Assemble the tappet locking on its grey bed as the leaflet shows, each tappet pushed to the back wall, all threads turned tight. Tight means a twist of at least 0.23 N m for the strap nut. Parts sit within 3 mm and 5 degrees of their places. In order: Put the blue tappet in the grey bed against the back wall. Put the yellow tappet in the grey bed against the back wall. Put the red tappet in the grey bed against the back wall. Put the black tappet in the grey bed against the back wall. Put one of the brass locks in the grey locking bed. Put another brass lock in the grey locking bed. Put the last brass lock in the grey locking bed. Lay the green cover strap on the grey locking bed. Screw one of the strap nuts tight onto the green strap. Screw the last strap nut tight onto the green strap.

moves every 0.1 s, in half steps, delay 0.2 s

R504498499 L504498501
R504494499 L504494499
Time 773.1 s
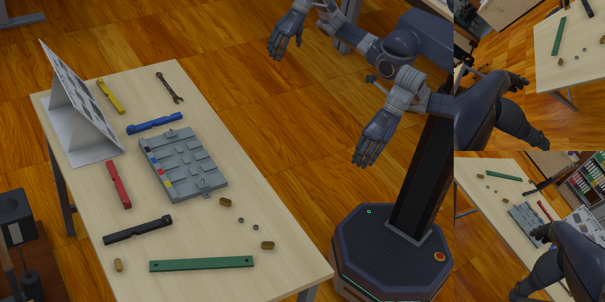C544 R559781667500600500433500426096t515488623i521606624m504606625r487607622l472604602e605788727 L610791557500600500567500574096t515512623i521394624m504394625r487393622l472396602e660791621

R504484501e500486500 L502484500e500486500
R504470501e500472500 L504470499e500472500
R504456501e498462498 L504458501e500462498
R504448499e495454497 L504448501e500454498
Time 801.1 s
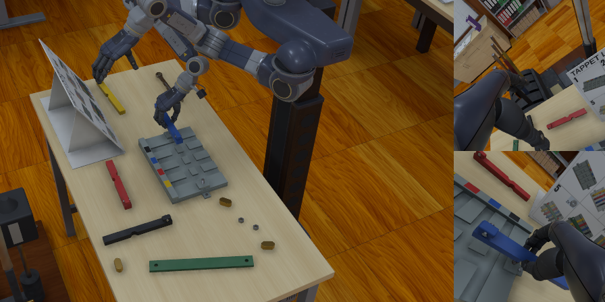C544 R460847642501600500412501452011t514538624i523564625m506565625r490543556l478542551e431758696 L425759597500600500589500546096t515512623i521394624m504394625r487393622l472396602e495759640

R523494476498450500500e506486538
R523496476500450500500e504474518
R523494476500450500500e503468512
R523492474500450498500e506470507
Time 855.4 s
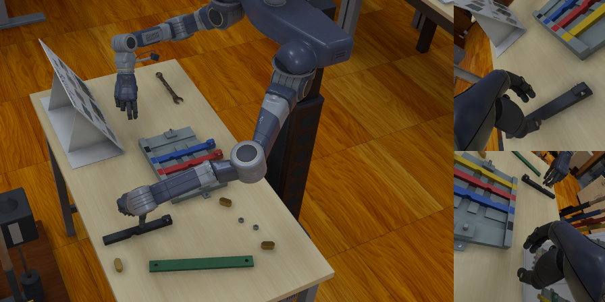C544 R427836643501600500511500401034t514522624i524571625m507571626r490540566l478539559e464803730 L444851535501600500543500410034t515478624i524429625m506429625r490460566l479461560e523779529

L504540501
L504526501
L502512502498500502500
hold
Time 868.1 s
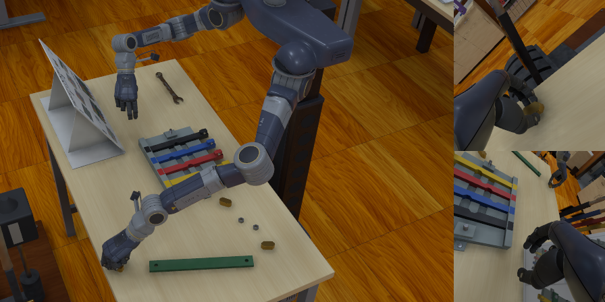C544 R427836643501600500511500401034t514522624i524571625m507571626r490540566l478539559e463803730 L432862502500600500592500538015t515470624i524440625m506440625r490460564l479461559e526778527

L502478502r500500497e499482496
L500468502t502479493r500500497l500500498
L500460502m500511495r500500497l500500498
L502448502
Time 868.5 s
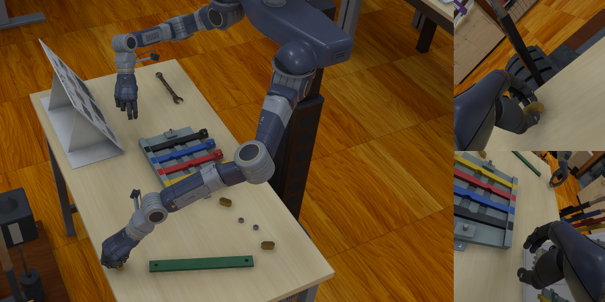C544 R427836643501600500511500401034t514522624i524571625m507571626r490540566l478539559e464803730 L432859502500600500592500538015t515470624i523440625m506440625r490460561l479461555e526776526

L502444502r500499497l500499498
L502450502
L502464502e499480496
L502480502r499499499l500499499e496486499
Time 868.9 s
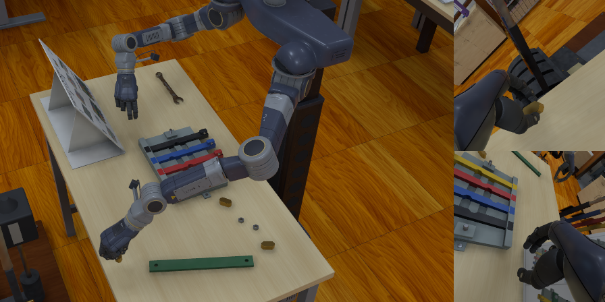C544 R427836643501600500511500401034t514522624i524571625m507571626r490540566l478539559e464803730 L432848502500600500592500538015t515470624i523440625m506440625r491459558l479460553e529770524

L503494503502500500500
L502498502
Lr500499499l500499499
B499500500
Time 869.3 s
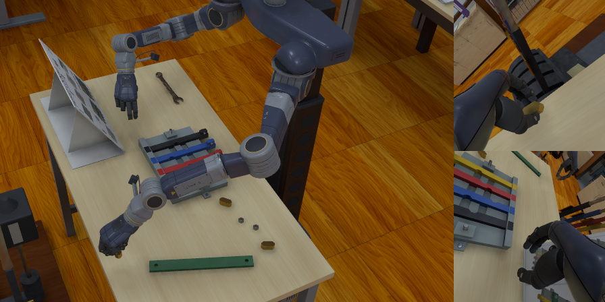C544 R427836643501600500511500401034t514522624i524571625m507571626r490540566l478539559e464803730 L432845502500600500592499538015t515470624i523440625m506440625r490458557l478459552e529767523

B491500500
B476501499
B461501499
L514486507498500502500 B452502499
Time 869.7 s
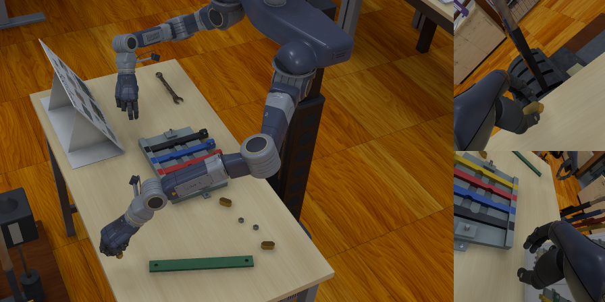C544 R428837644501600500511500401034t514522624i524571625m507571626r490540566l478539559e465803731 L433846503501600501592499538015t515470624i523440625m506440625r490458556l478458551e531767524

L512488506 B448502499
B450502499
B459501499
B473501500
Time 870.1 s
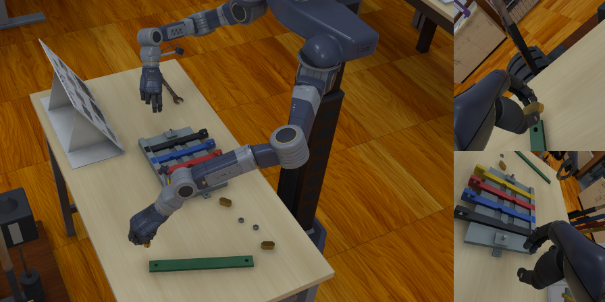C544 R450835655500600500511500401034t514522624i524571625m507571626r490540566l478539559e484803740 L454844513500600500593500538015t515470624i523440625m506440625r490458556l478458551e549766532

B489500500
hold
hold
hold
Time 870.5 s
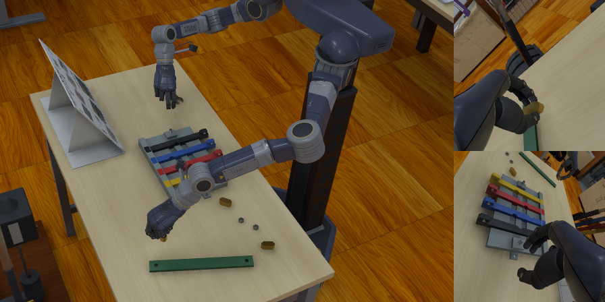C544 R458836659500600500511500401034t514522624i524571625m507571626r490540566l478539559e494803745 L462844517500600500593500538015t515470624i523440625m506440625r490458556l478458551e559767538

hold
hold
hold
hold
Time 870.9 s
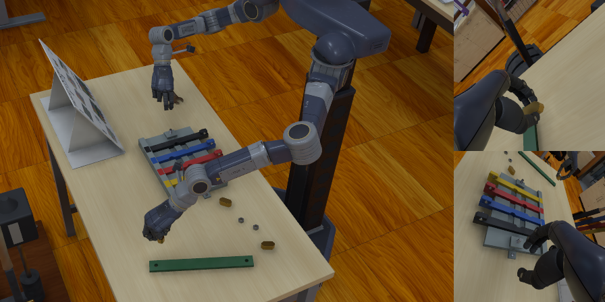C544 R457836658501600500511500401034t514522624i524571625m507571626r490540566l478539559e494803745 L461845517500600500593500538015t515470624i523440625m506440625r490458556l478458551e559767538

hold
hold
L504498520
L509496539
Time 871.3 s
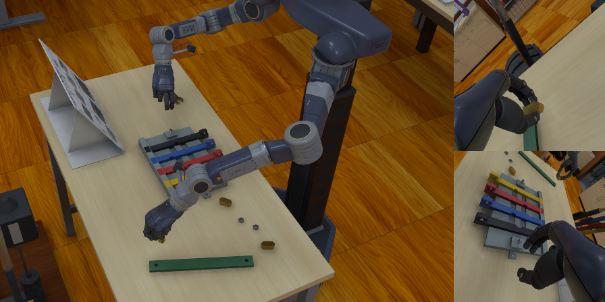C544 R457836658501600500511500401034t514522624i524571625m507571626r490540566l478539559e494803745 L461845517500600500593500538015t515470624i523440625m506440625r490458556l478458551e559767538

L509496559500498500500
L510498580500496500500
L511500594e494470501
L513500602502498502500e492484502
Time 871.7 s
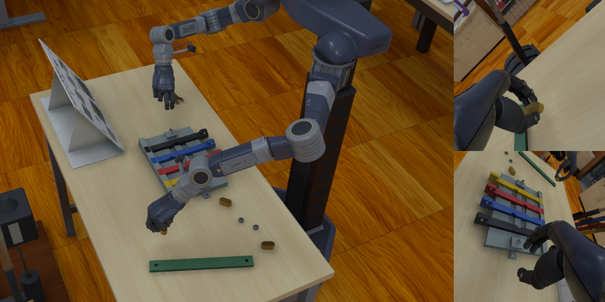C544 R458836659501600500511500401034t514522624i524571625m507571626r490540566l478539559e494803745 L462845527500600500592500539015t515470624i523440625m506440625r490458556l478458551e560764537

L514500606504496501500e489496505
L515500605506496501500e487506505
L513500604507496503500e487512505
L513502604505496503500e481522508
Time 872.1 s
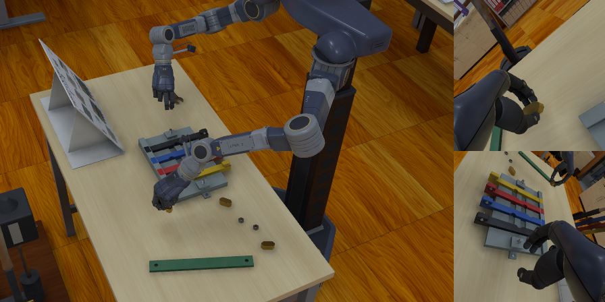C544 R457836659501600500511500401034t514522624i524571625m507571626r490540566l478539559e495803745 L465845549499600502591500541015t515470624i523440625m506440625r490458556l478458551e559760538

L511498604505498503500e476520512
L514500606507498503500e467524518
L515502603506496501500e464528520
L513502604504496501500e460530523
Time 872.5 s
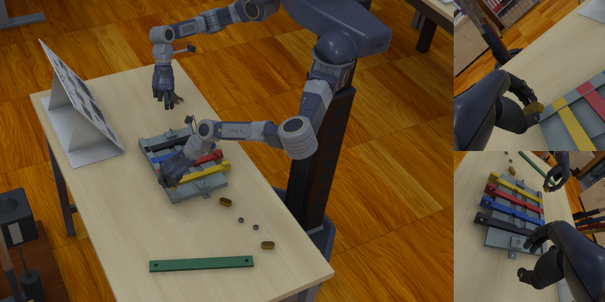C544 R457836659501600500511500401034t514522624i524571625m507571626r490540566l478539559e494803745 L467845572497600506590501543015t515470624i523440625m506440625r490458556l478458551e555764539

L513504602504498501500e457530528
L514508599502498502500e453530535
L511512584e455528537
L509516566500498500500e462526533
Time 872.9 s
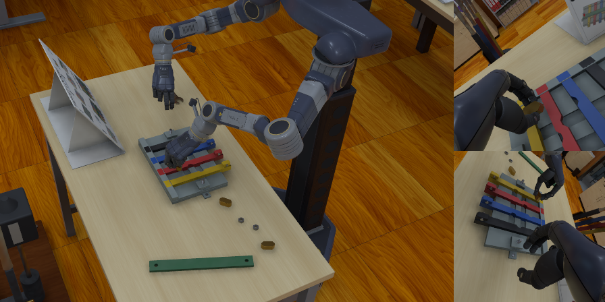C544 R457836659501600500511500401034t514522624i524571625m507571626r490540566l478539559e494803745 L469846595495599509589500545015t515470624i523440625m506440625r490458556l478458551e547771544

L507520541e475524526
L505520523e487516515
L504512509
hold
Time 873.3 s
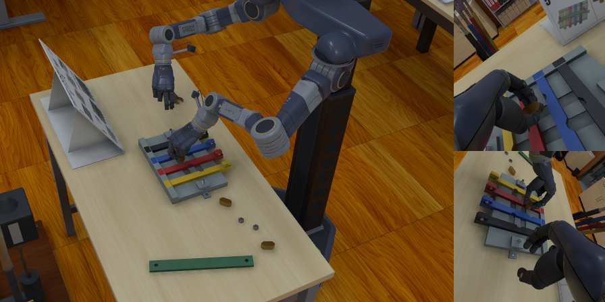C544 R457836659501600500511500401034t514522624i524571625m507571626r490540566l478539559e494803745 L471850608495599509589500546015t515470624i523440625m506440625r490458556l478458551e538777552

hold
hold
L499500496502500500500
L499502494
L501502496
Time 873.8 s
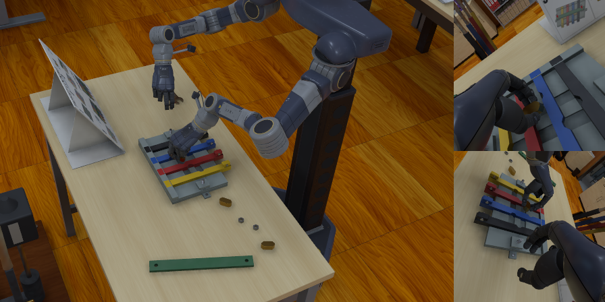C544 R457836659501600500511500401034t514522624i524571625m507571626r490540566l478539559e494803745 L471852609495599509589500546015t515470624i523440625m506440625r490458556l478458551e538778553

L502504498
L502504500
L502502500
L504502499
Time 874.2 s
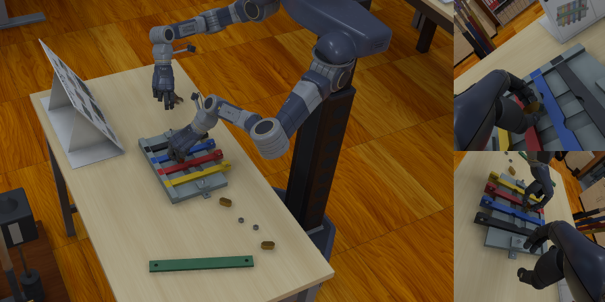C544 R457836659501600500511500401034t514522624i524571625m507571626r490540566l478539559e494803745 L470853608495599510589499546015t515470624i523440625m506440625r490458556l478458551e538778552

L505502497
L504502499495500497500
L500504502488500494500
L499506504486500493500
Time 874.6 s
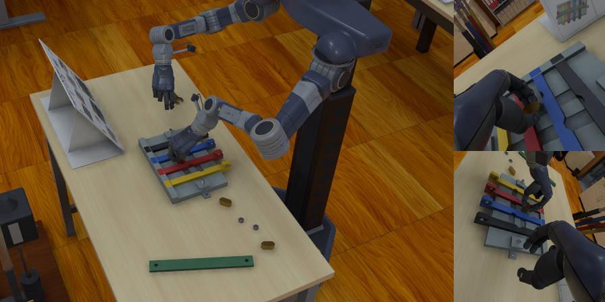C544 R457836659501600500511500401034t514522624i524571625m507571626r490540566l478539559e494803745 L470854608495599510589500546015t515470624i523440625m506440625r490458556l478458551e539779552

L499506504488500494500
L500506502493500497500
L502508500
L504510501e495502505
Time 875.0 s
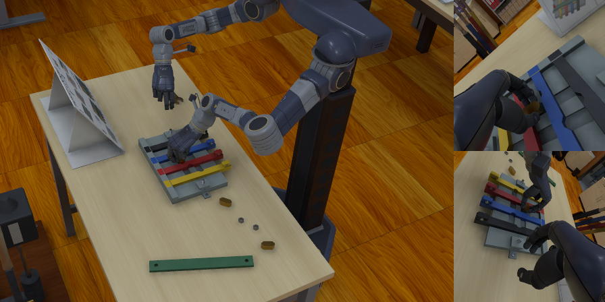C544 R457836659501600500511500401034t514522624i524571625m507571626r490540566l478539559e494803745 L470855608500600501589499546015t515470624i523440625m506440625r490458556l478458551e534778556

L504508501
L502504500
hold
hold
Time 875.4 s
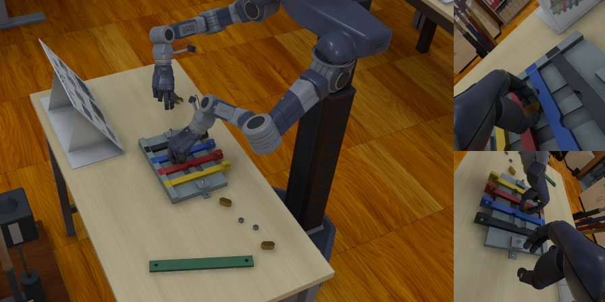C544 R457836659501600500511500401034t514522624i524571625m507571626r490540566l478539559e494803745 L470857608500600500589499546015t515470624i523440625m506440625r490458556l478458551e533779557

hold
Lt501479493i498512496r500499500
Lt500489497i499506498m500505498
Lt501500500i500499500m500501500r500501500
Lt500501500i500498500m500499500r500501500
Lt500502500i500497500m500497500
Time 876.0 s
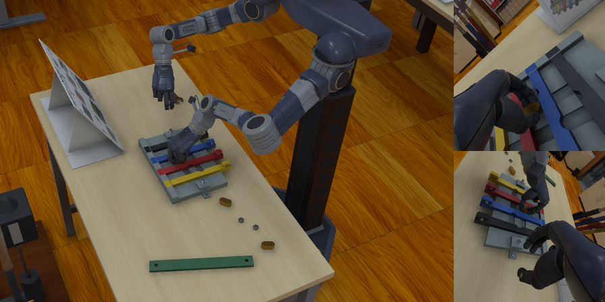C544 R457836659501600500511500401034t514522624i524571625m507571626r490540566l478539559e494803745 L470858608500600500589499546015t515470624i523440625m506440625r490457556l478458551e533779557

Lt500503500i500496500m500496500
Lt500507500i500492500m500490500r500501502l500501501
Lt500508500r500501506l501503503
Lt499507500i500495500m500493500r500500505l500501503
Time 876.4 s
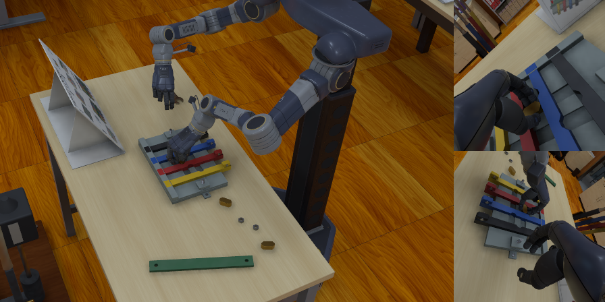C544 R457836659501600500511500401034t514522624i524571625m507571626r490540566l478539559e494803745 L470858608500600500589499546020t516473625i523437625m506437625r490458556l478458551e533779557

Lt499503500i500497500m500496500r500501503l501502504
Lt500498500r500500502l501501505
L502494500i500498500r500500502
L503482497t500497500r500500502
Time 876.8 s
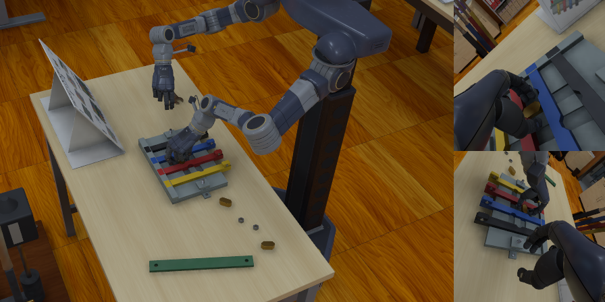C544 R457836659501600500511500401034t514522624i524571625m507571626r490540566l478539559e494803745 L470858608500600500589499546036t515480625i523430625m506428625r490459561l478460554e533779557

L508470492500496500500i501500500m500501500r500500502l500500502
L517460484500494500500i500501500m500502500r500500502
L529458467500488500500r500500502e521474473
L549462444500478500500e537478463
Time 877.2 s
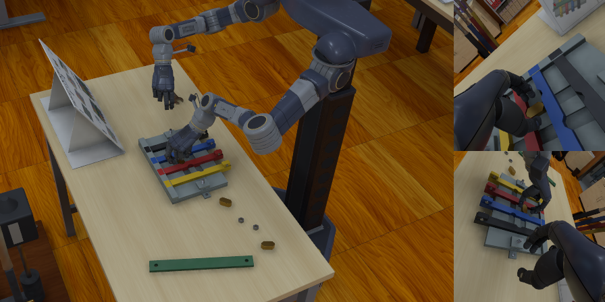C544 R457836659501600500511500401034t514522624i524571625m507571626r490540566l478539559e494803745 L471854608500600500588499547035t515477625i524428625m506427625r490459564l479461559e533778556

L562474429500474500500e553486455
L568488421500472500500e562490455
L572496418500470500500e568494458
L572498418500468500500e573496461
